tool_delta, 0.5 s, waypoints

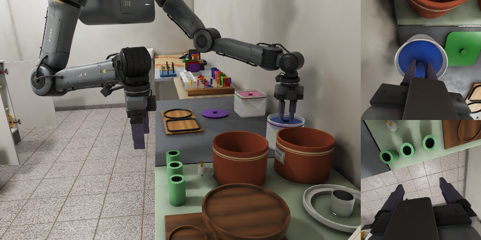R -119 302 712, 0 100 0, 0 0 -100, 94. L 397 366 1011, 0 100 0, -100 0 9, 27. Base. Camera 488, -1 34 94, 100 4 0

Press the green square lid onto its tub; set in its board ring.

R500500500 L509538465500500499510 B500500500
